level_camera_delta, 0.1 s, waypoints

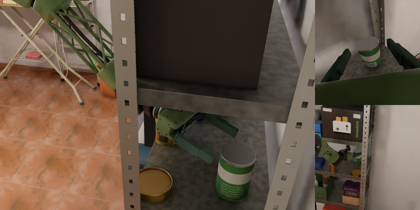R 141 446 568, 78 20 -59, -60 0 -80, 104. Camera 564, 0 52 85, 100 -1 0

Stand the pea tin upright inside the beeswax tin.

R500501500
